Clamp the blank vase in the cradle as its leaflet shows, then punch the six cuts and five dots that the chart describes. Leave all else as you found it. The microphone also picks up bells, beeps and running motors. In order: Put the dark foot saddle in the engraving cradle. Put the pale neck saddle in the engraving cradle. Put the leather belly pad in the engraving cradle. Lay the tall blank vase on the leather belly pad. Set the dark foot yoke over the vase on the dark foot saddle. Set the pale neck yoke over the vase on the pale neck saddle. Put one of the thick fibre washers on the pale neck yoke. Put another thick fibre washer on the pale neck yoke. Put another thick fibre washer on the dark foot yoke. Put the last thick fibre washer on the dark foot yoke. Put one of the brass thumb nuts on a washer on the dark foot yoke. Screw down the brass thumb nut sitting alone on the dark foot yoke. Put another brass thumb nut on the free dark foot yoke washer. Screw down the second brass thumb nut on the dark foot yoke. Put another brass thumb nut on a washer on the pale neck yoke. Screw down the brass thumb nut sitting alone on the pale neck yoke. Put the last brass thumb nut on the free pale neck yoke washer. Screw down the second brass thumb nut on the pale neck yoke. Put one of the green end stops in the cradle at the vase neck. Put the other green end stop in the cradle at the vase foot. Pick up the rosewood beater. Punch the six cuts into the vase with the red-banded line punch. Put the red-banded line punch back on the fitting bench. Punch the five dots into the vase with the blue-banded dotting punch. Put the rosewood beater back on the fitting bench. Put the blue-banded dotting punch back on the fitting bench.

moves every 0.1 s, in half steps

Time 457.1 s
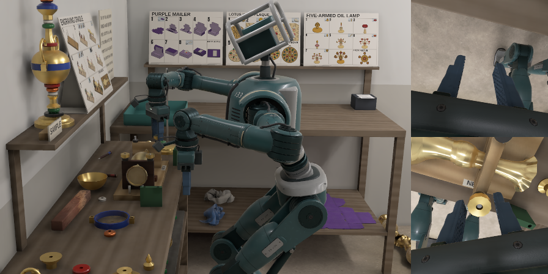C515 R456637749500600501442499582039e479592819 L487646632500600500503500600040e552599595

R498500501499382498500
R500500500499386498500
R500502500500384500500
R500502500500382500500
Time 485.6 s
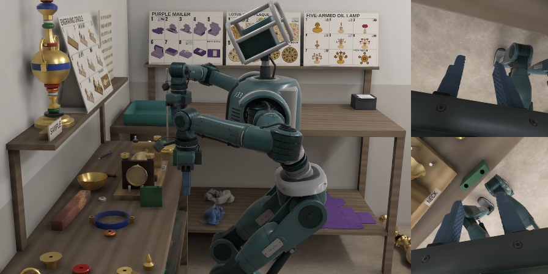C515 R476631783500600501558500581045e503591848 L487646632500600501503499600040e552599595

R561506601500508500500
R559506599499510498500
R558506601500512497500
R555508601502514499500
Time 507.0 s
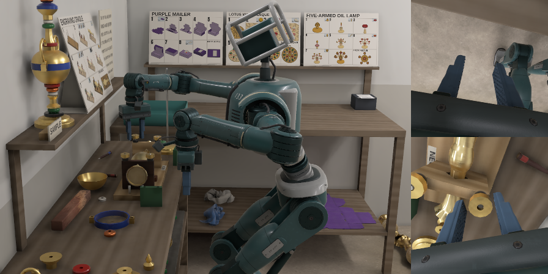C515 R435637750500600500417500444039e476594812 L487646632500600500503500600040e552600595

R499500498500388500500
R499500498499388498500
R500500497500388500500
R500500497500388500500
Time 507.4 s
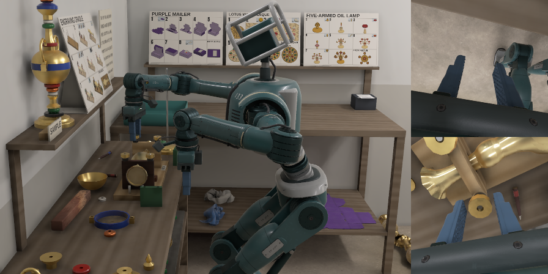C515 R435637750500600500484500401039e476595811 L487646632500600500503500600040e552600595

R500500497500390500500
R500500500499388498500
R500500500500388500500
R500500500500416500500
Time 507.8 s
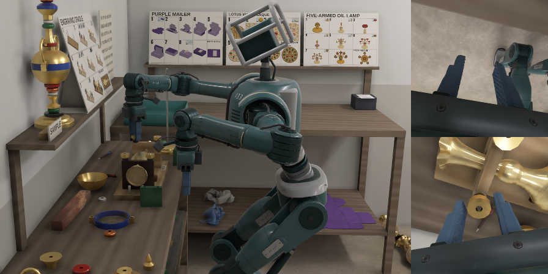C515 R435637750500600500559500420039e476596811 L487646632500600500503500600040e552600595

R502500499500460500500
hold
R500500500500500500461
hold
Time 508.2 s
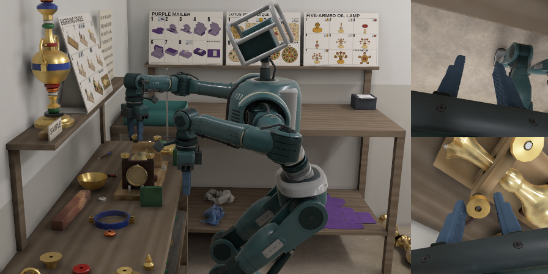C515 R435637749500600500573500431038e476596811 L487646632500600500503500600040e552600595

hold
hold
hold
R502500499500528500500
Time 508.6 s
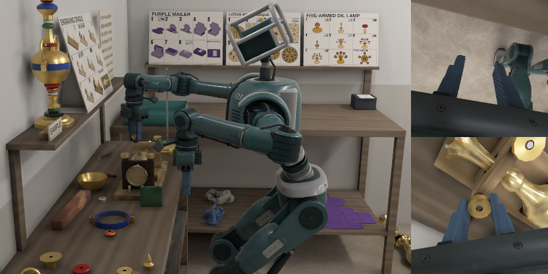C515 R435637750500600500573500431028e476596811 L487646632500600500503500600040e552600595

R500500500500570500500
R500500500500600500500
R500500500500612500500
R501500502500612500500
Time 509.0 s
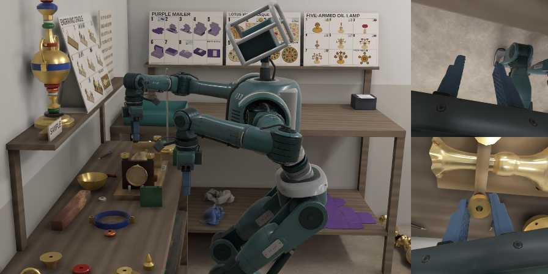C515 R435637750500600500519500402028e476596811 L487646632500600500503500600040e552600595

R501500502500612500500
R501500502500610500500
R501500504500612500500e500488500
R501500504502612499500
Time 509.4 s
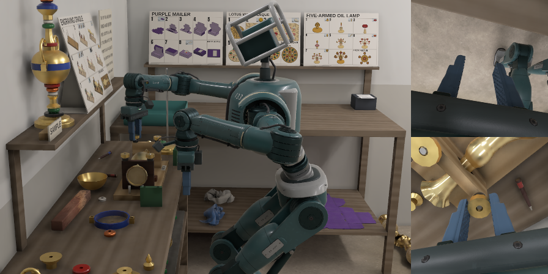C515 R435637750500600499443500418028e476595811 L487646632500600500503500600040e552600595

R503500503503612500500
R503500503503612500500
R503500503502610499500
R504500505500612500500
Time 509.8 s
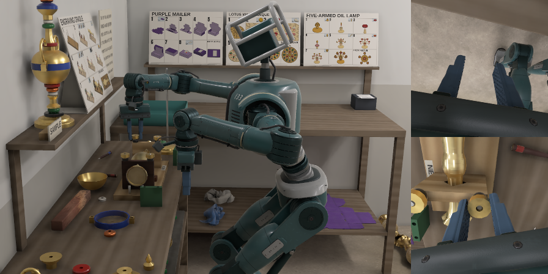C515 R435637750500600500401500483028e476594812 L487646632500600501503499600040e552601595

R504500505502612499500
R505500503502584499500
R505498503502540499500
R505498503502510499500
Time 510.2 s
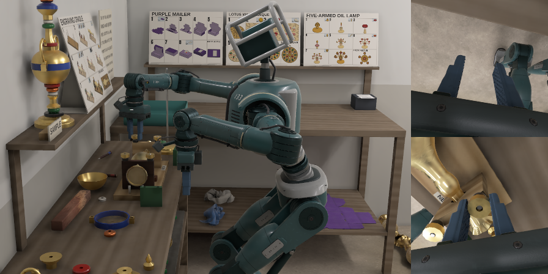C515 R435637750500600499408500540028e476593812 L487646632500600501503499600040e552601595

hold
R501500502500500500500
hold
hold
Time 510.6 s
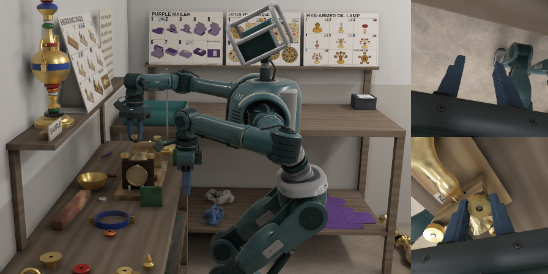C515 R435637750500600499409500541028e476593812 L487646632500600500503500600040e552601595

hold
hold
R500500500500500500500
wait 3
R500500500500500500514
R500500500500500500511
hold
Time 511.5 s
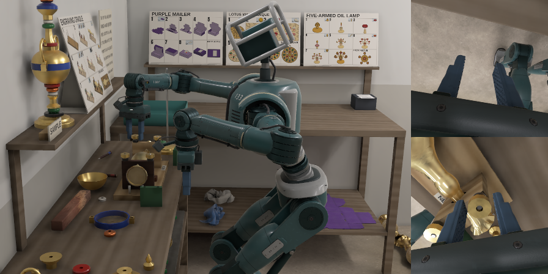C515 R435637750500600499409500541042e476593812 L487646632500600500503500600040e552601595

hold
R500500500502486499500
R503500503502446499500
R503498503500408500500
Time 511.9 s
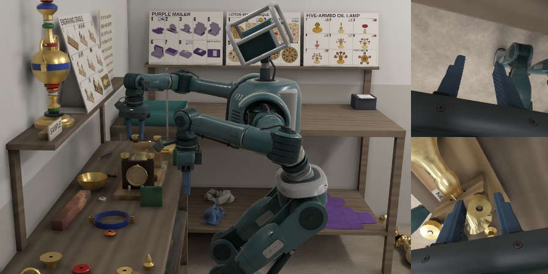C515 R435637750500600500403500526039e476593811 L487646632500600500503500600040e552601595

R501498502500392500500
R498500501500388500500
R497502500500388500500
R500500500500390500500
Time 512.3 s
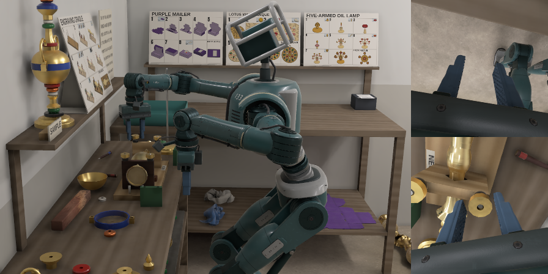C515 R435637750500600500414500449039e476594812 L487646632500600500503500600040e552601595

R499500498499390498500
R499500498499390498500
R499500498500390500500
R500500497500390500500
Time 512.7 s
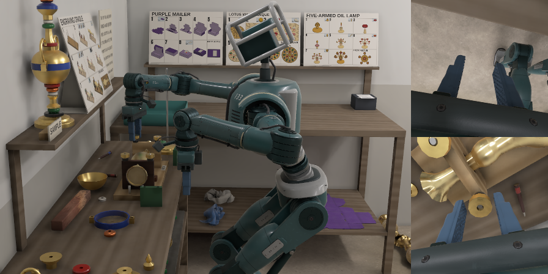C515 R434637750500600500475500403039e476595811 L487646632500600500503500600040e552601595

R500500497500386500500
R500500497500386500500
R502500499500390500500
R502500499500404500500
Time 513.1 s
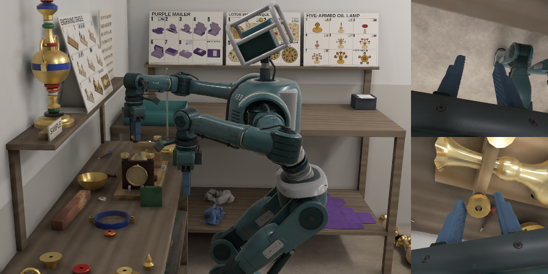C515 R435637749500600500553500415039e476596811 L487646632500600500503500600040e552601595

R500500500500442500500
hold
hold
R500500500500500500461
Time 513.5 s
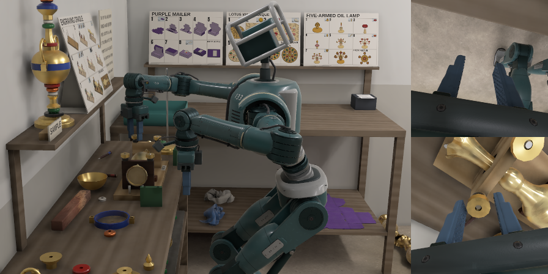C515 R435637749500600500573500431039e476596811 L487646632500600500503500600040e552601595

hold
hold
hold
R502500499500514500500
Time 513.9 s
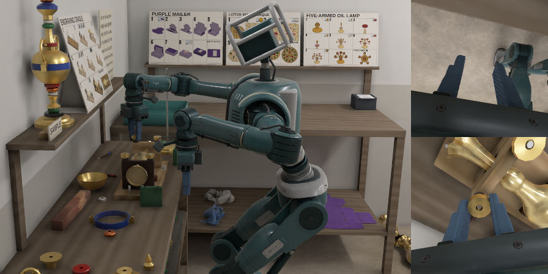C515 R434637750500600500573500431028e476596811 L487646632500600500503500600040e552601595

R502500499500554500500
R500500500500592500500
R501500502500610500500
R501500502500612500500
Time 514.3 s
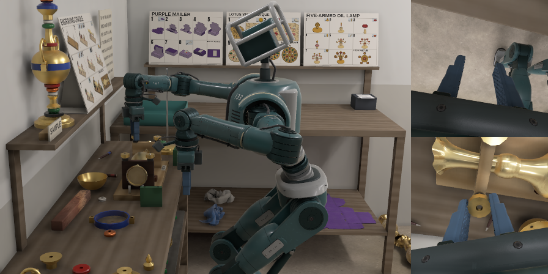C515 R434637750500600500527500404027e476596811 L487646632500600500503500600040e552601595

R501500502500610500500
R501500502500610500500
R501500502500612500500e500490500
R501500502502612499500
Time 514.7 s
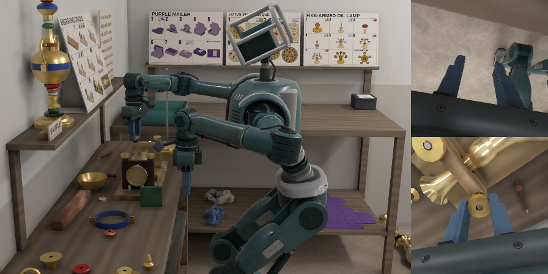C515 R434637750500600500450500413027e476595811 L487646632500600500503500600040e552601595

R503500503502612499500
R503500503503612500500
R503500503503612500500
R503500503502612499500
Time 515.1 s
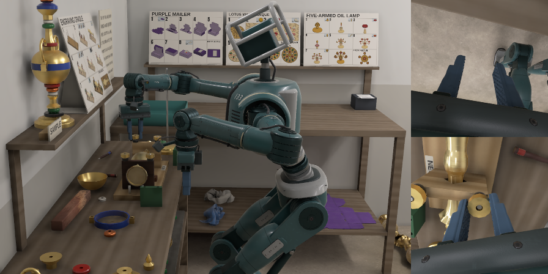C515 R435637750500600500403500476028e476594811 L487646632500600501503500600040e552601595

R504500502500610500500
R504500502502600499500
R504500502502558499500
R504500502502520499500
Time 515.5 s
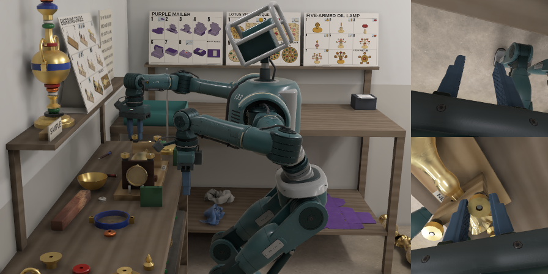C515 R435637750500600500408500539028e476594812 L487646632500600500503500600040e552601595

hold
hold
R500500500500500500500
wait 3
R501500502500500500515
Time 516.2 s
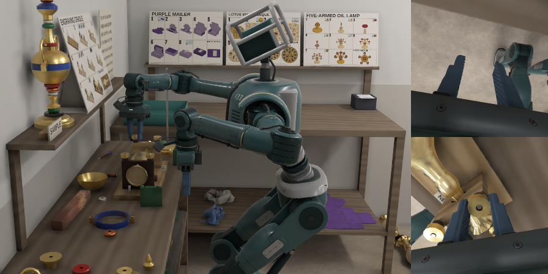C515 R435637750500600500409500541027e476594812 L487646632500600500503500600040e552601595

R501500502500500500512
hold
hold
R500500500500492500500
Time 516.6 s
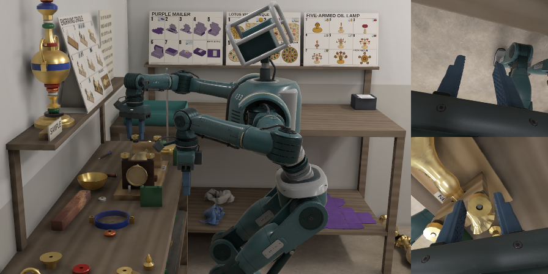C515 R435637750500600500409500541039e476594812 L487646632500600500503500600040e552601595

R501500502500454500500
R501500502500414500500
R501500502500394500500
R498500501500388500500
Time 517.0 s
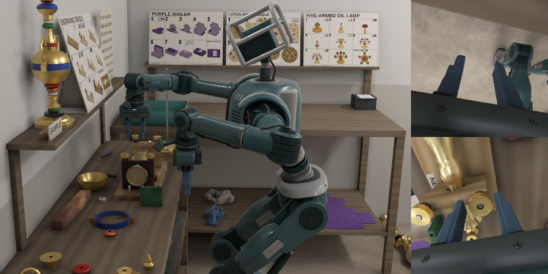C515 R435637750500600500400500492039e476594812 L487646632500600500503500600040e552601595

R497500500500388500500
R499500498500388500500
R500500497500388500500
R499500498500390500500
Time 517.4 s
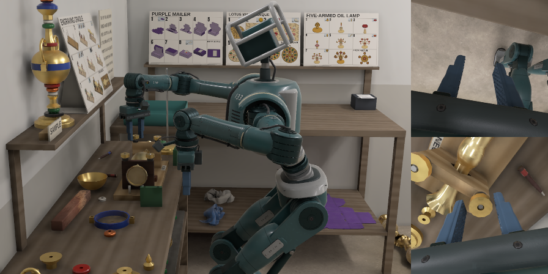C515 R435637750500600500437500422039e476595812 L487646632500600500503500600040e552601595

R499500498500390500500
R499500498500388500500
R500500497500388500500
R500500497500388500500
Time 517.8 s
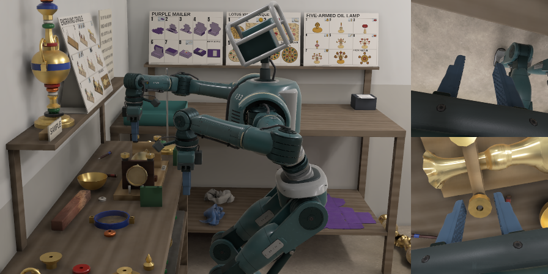C515 R435637750500600500512500401039e476596811 L487646632500600500503500600040e552601595

R502500499500390500500
R502500499502396499500
R500500500502432499500
R500500500500474500500
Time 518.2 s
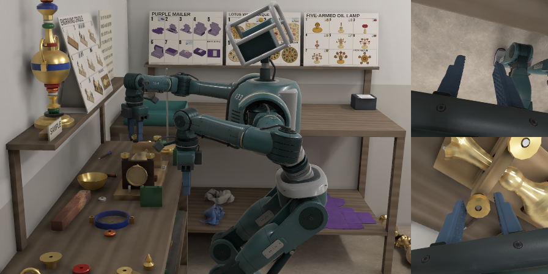C515 R435637749500600500571500430039e476596811 L487646632500600500503500600040e552601595

hold
R500500500500500500461
hold
hold
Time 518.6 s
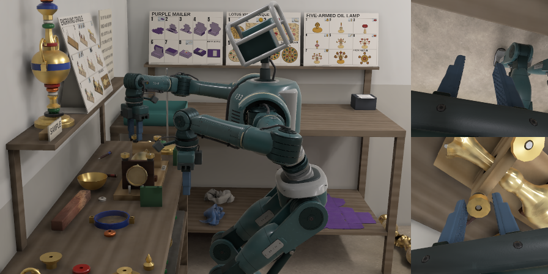C515 R435637749500600500573500431031e476596811 L487646632500600500503500600040e552601595

hold
hold
hold
R502500499499508498500
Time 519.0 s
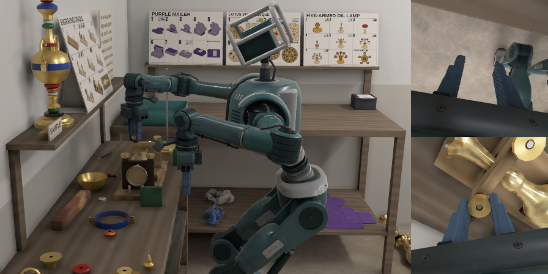C515 R434637750500600500572500431028e476596811 L487646632500600500503500600040e552601595

R502500499500544500500
R500500500500586500500
R501500502500608500500
R501500502500612500500
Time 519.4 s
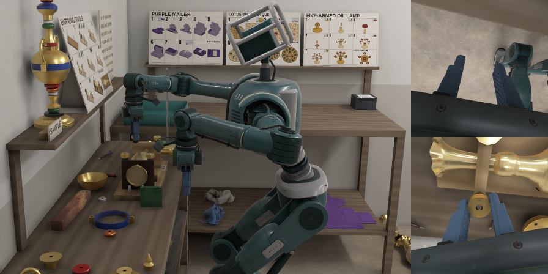C515 R434637750500600500521500402028e476596811 L487646632500600500503500600040e552601595

R501500502500610500500
R501500502500610500500
R501500502500612500500
R503500503500612500500
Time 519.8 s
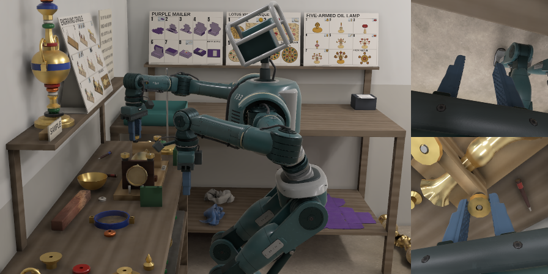C515 R434637750500600500445500417028e476596811 L487646632500600500503500600040e552601595

R503500503500612500500e502490506
R503498503502612499500
R503498503502612499500
R504498502503612500500
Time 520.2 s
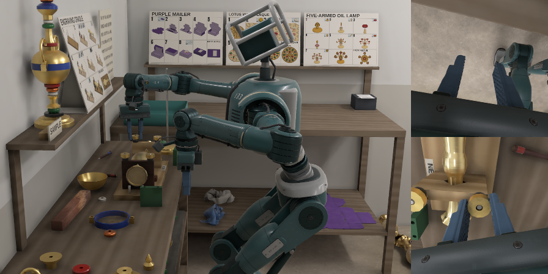C515 R435637750500600499402500482028e476594811 L487646632500600500503500600040e552600595

R504498502503612500500
R505498503500604500500
R504498502500568500500
R504498502502528499500
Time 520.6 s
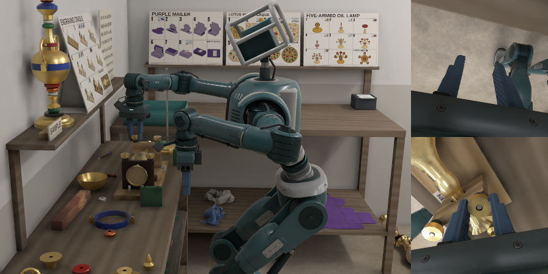C515 R435637750500600500408500540028e476594812 L487646632500600500503500600040e552600595

hold
hold
R500500500500500500500
hold
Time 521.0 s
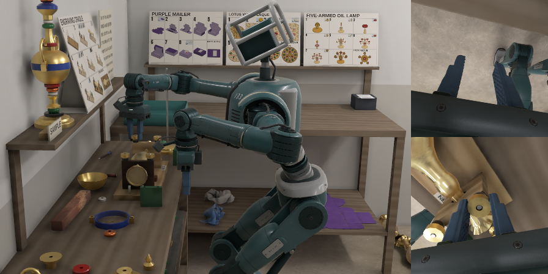C515 R435637750500600500409500541028e476594812 L487646632500600500503500600040e552600595

hold
hold
R501500502500500500515
R500500500500500500511
hold
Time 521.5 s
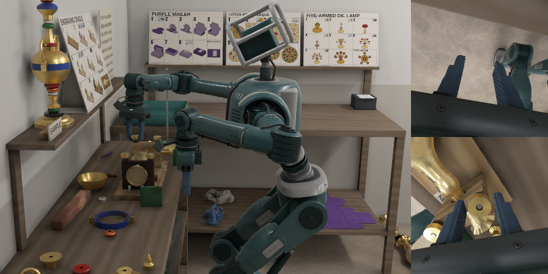C515 R435637750500600500409500542039e476594812 L487646632500600500503500600040e552600595

R500500500
R500500500500496500500
R501498502500462500500
R503498503500420500500
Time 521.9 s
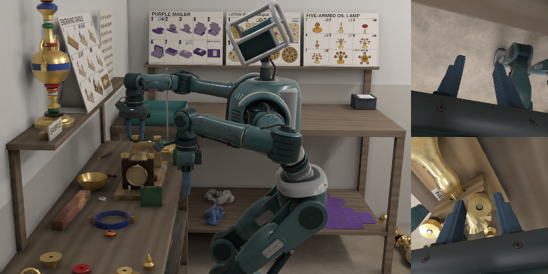C515 R435637750500600500403500525039e476594812 L487646632500600500503500600040e552600595

R501500502500394500500
R500500500500388500500
R499500498500388500500
R498500501500390500500
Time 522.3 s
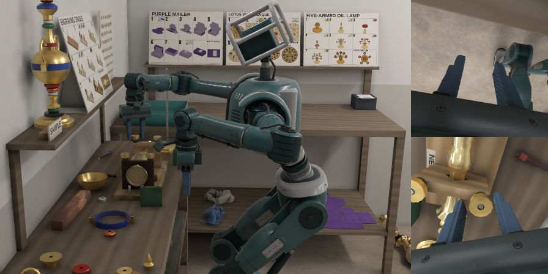C515 R435637750500600500414500448039e476595812 L487646632500600500503500600040e552600595

R497500500502390499500
R499500498500388500500
R500500497499386498500
R499500498499388498500
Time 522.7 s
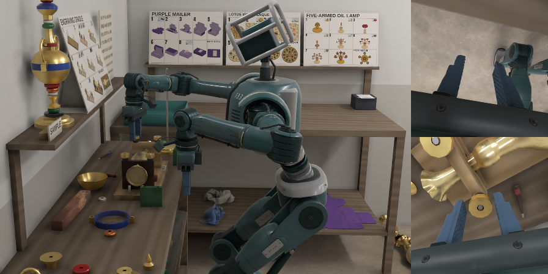C515 R435637750500600500477500403039e476595811 L487646632500600500503500600040e552600595

R499500498500390500500
R500500497500388500500
R502500499500390500500
R502500499500392500500
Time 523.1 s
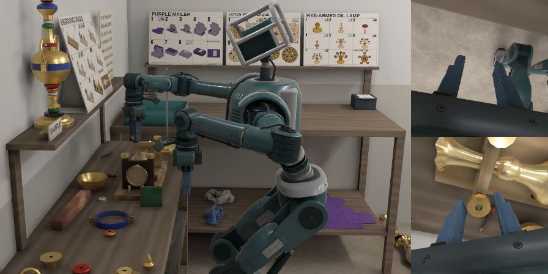C515 R435637749500600500554500416039e476596811 L487646632500600500503500600040e552600595

R500500500500424500500
R500500500500466500500
hold
R500500500500500500461
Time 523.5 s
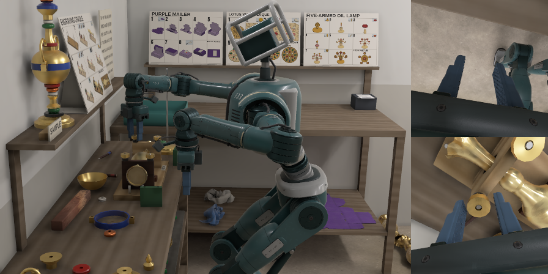C515 R435637749500600500573500432038e476596811 L487646632500600500503500600040e552600595

R500500500
hold
hold
R502500499500504500500
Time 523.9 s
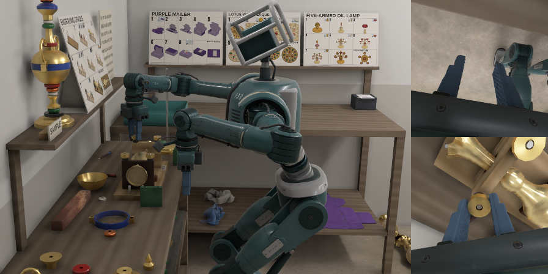C515 R434637750500600500573500431028e476596811 L487646632500600500503500600040e552600595

R502500499500536500500
R500500500500578500500
R501500502500604500500
R501500502500610500500
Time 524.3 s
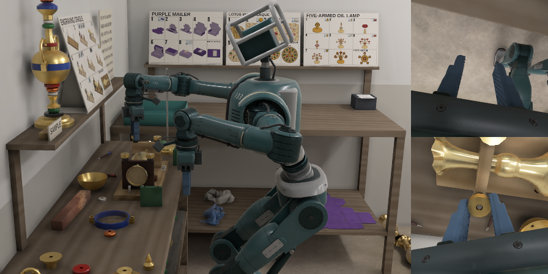C515 R434637750500600500526500403028e476596811 L487646632500600500503500600040e552600595

R501500502500612500500
R501500502500614500500
R501500502502612499500
R501500502502612499500
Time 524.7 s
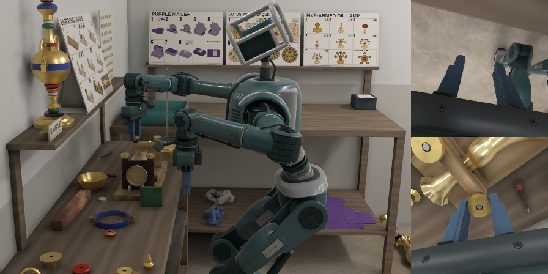C515 R434637750500600500448500414028e476596811 L487646632500600500503500600040e552600595

R503500503500612500500
R503500503500612500500e502490506
R503500503502610499500
R503500503502614499500
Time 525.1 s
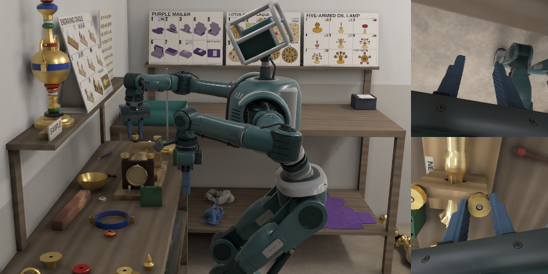C515 R435637750500600499403500477028e476594812 L487646632500600500503500600040e552599595

R504500502502614499500
R505500503502608499500
R505500503502574499500
R505500503502532499500
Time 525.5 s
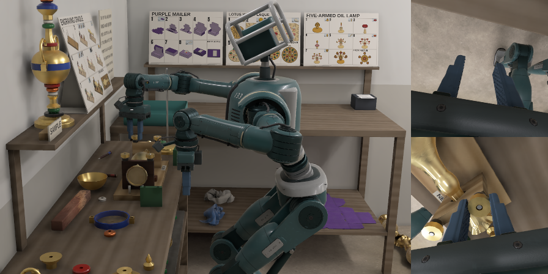C515 R435637750500600499408500540028e476594812 L487646632500600501503499600040e552600595

R504500502502508499500
hold
hold
R500500500500500500500
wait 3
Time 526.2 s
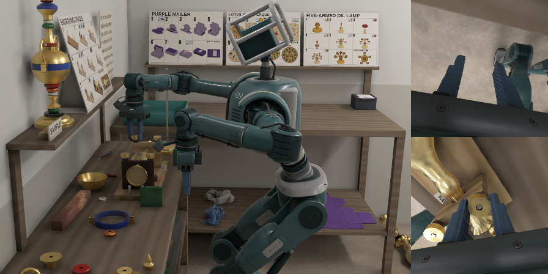C515 R435637750500600499409500541028e476594812 L487646632500600500503500600040e552600595

R500500500500500500515
R500500500500500500511
hold
hold
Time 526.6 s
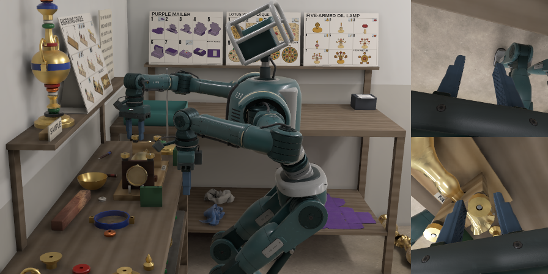C515 R435637750500600499409500542039e476594812 L487646632500600500503500600040e552600595

R500500500500498500500
R501500502502470499500
R503500503502428499500
R501500502500398500500
